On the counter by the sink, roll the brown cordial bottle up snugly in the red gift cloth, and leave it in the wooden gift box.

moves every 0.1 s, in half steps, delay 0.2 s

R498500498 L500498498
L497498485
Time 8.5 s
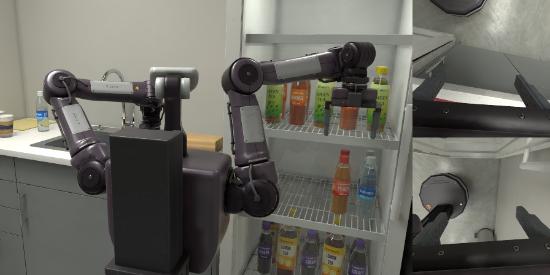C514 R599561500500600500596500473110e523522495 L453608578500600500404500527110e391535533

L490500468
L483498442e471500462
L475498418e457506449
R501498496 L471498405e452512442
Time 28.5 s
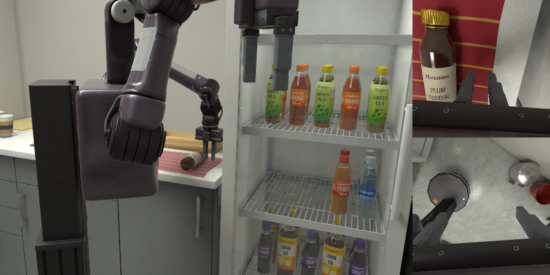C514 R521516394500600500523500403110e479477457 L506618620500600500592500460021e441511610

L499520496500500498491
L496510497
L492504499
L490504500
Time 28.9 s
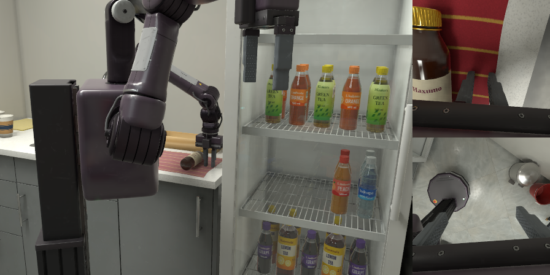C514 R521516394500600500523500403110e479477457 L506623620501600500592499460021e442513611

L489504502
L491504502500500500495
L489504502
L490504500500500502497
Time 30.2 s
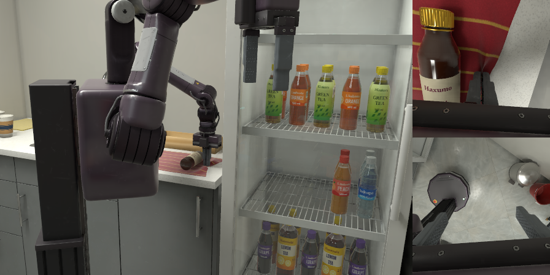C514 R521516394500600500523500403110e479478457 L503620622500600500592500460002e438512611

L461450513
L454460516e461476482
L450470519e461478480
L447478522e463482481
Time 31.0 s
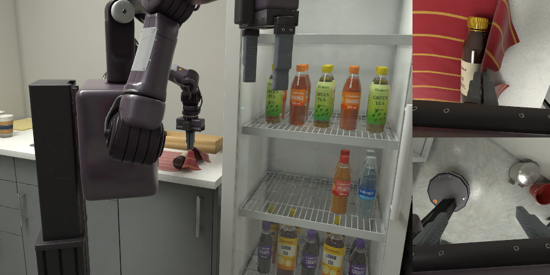C514 R521516394500600500523500403110e479477457 L483607630500600500592500460002e420504603

L450504519
L450506519502500500500
L454510518
L456514518
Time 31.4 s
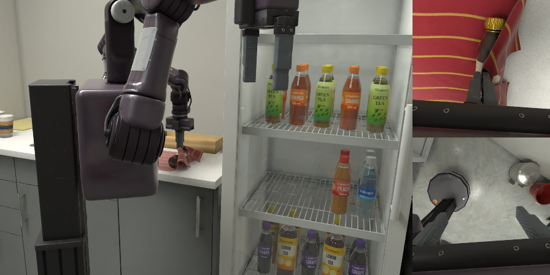C514 R521516394500600500523500403110e479477457 L472608634500600500592500460002e415502600

L461518515
L465520512
L470520510
L474522509
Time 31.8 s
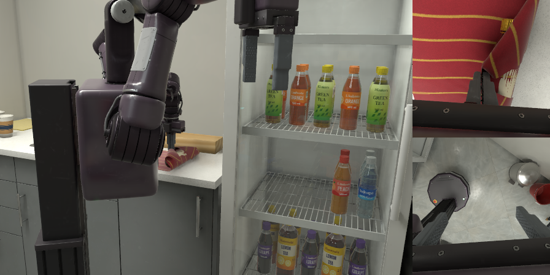C514 R521516394500600500523500403110e479477457 L464613638500600500592500460002e412502599

L476522508
L478522506
L480520506
L481516505
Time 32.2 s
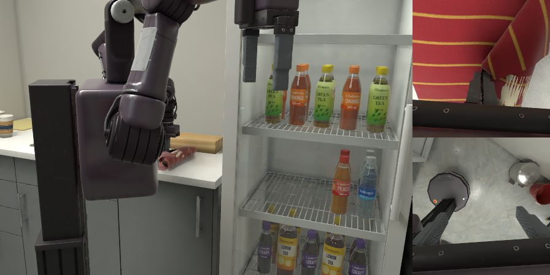C514 R521516394500600500523500403110e479477457 L458618640500600500592500460002e412504600

L483514505
L485512503500500500513
L492506500
hold
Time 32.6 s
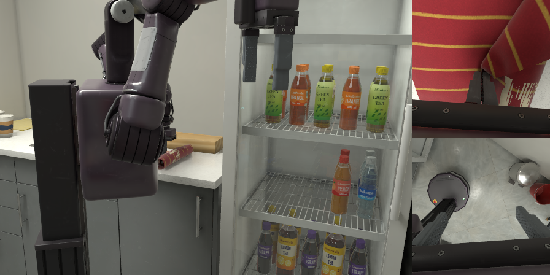C514 R521516394500600500523500403110e479477457 L455622642500600500592500460002e411505600

L498498498
hold
hold
L498494498
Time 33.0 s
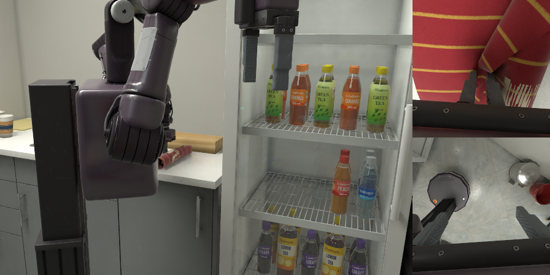C514 R521516394500600500523500403110e479477457 L455622642500600500592500460015e411505600

L494476499
L490454500500500498521
L489426502
L499412496e486472467
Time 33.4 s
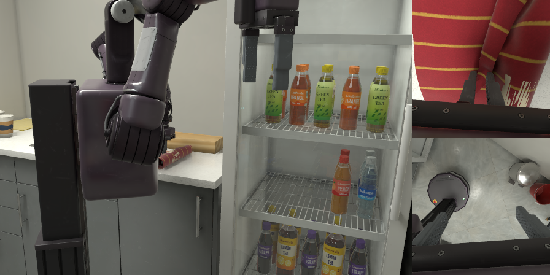C514 R521516394500600500523500403110e479477457 L454617643500600500592500460015e410502598

L535436476e490494490
L571472459e509510516
L589496452e527516530
L586506453e534518533
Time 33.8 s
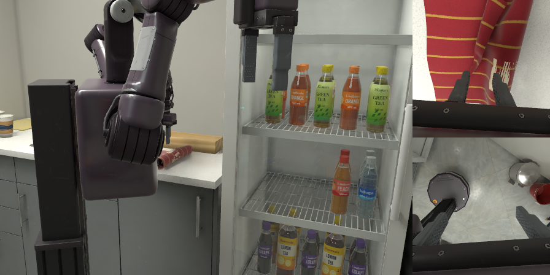C514 R520516393500600500523500403110e479477457 L461604638501600500592499460036e408499594

L564512463e531518528
L537512476500500500500e522516523
L515508487
L503502494
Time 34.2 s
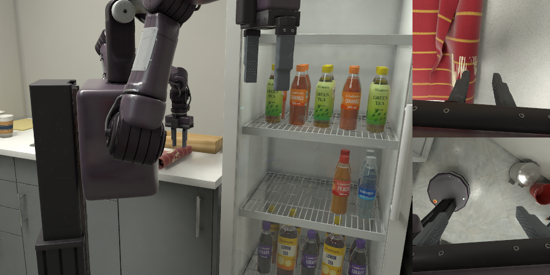C514 R521516394500600500523500403110e479477457 L476606631500600500592500460036e414503600

hold
hold
L498508498
L498520498
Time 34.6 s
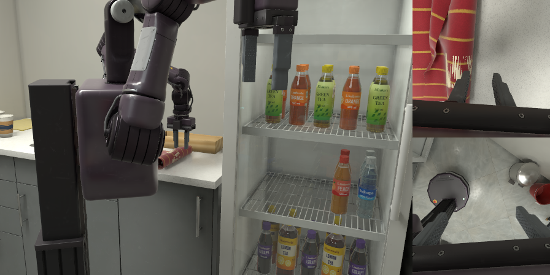C514 R520516394500600500523500403110e479477457 L476607630500600500592500460036e415504601

L498526498
L498524498
L489510502
L476496508
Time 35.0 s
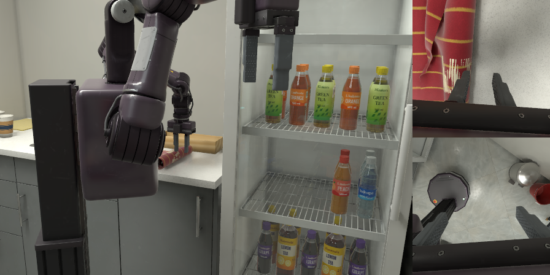C514 R521516394500600500523500403110e479477457 L477612630500600500592500460035e416506603

L468490510
L463492511
L458494516
L450498519
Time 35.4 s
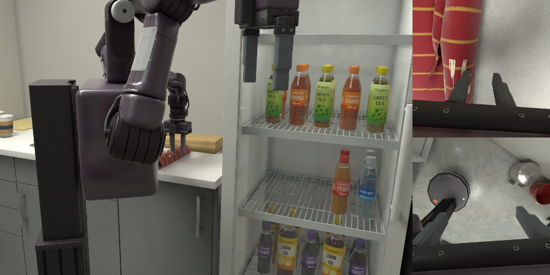C514 R521516394500600500523500403110e479477457 L471611633500600500592500460035e413504600

L447500521
L449504521
L452508519
L454510518
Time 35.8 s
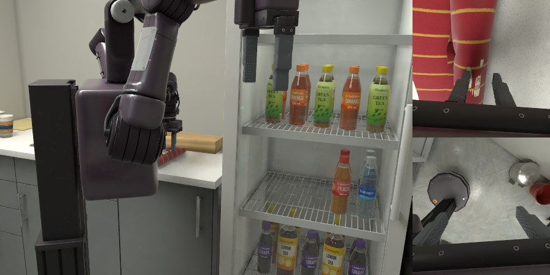C514 R521516394500600500523500403110e479477457 L460611638500600500592500460035e409501596

L456504516
L456494516
L452490519
L447492521
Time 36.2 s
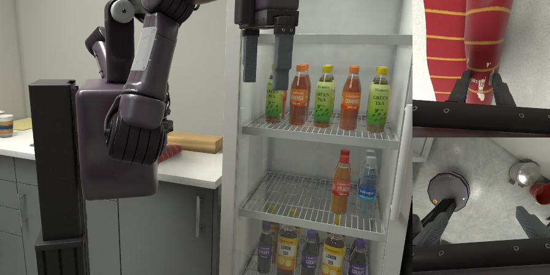C514 R521516394500600500523500403110e479477457 L450612642500600500592500460036e407500594

L448498519
L456498516
L476482510
L498466500
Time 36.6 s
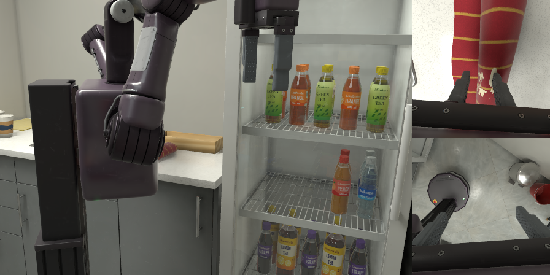C514 R520516394500600500523500403110e479477457 L440610646501600500592499460036e405499591

L532472482
L559490468e495516513
L568500466e496526524
L562502471
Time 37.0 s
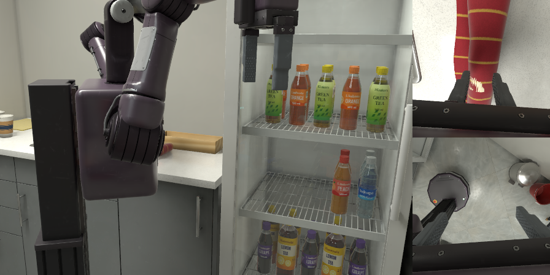C514 R521516394500600500523500403110e479477457 L446606644500600500592500460036e404499591

L543502480
L525502486
L510498492
L501498494
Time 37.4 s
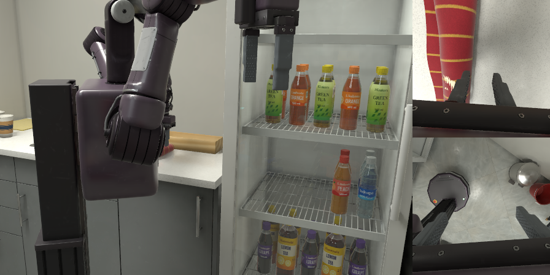C514 R521516394500600500523500403110e479477457 L456607639500600500592500460036e406501594

hold
hold
hold
hold
L496512499
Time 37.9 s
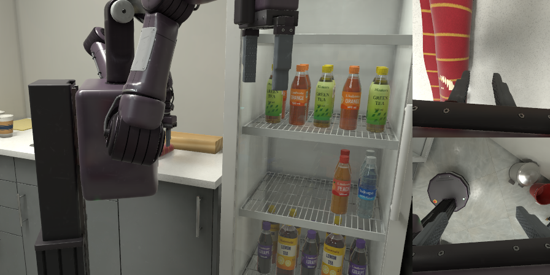C514 R521516394500600500523500403110e479477457 L457607639500600500592500460036e406501594

L492526500
L489532502
L489530504
L481512505
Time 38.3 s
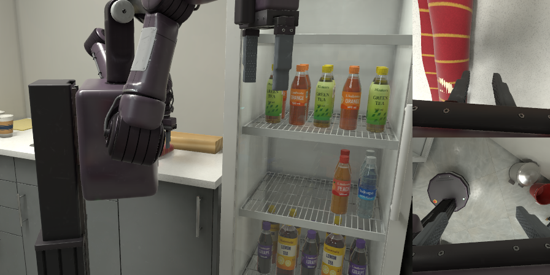C514 R521516394500600500523500403110e479477457 L456611639500600500592500460036e406503596

L472492509
L463484513
L454486516
L447490521
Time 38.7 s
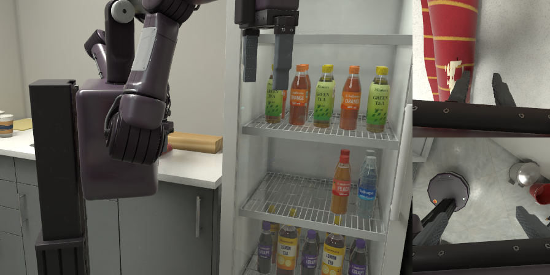C514 R521516394500600500523500403110e479477457 L451612642500600500592500460035e405502595

L443496524
L443502524
L445504522
L452510519
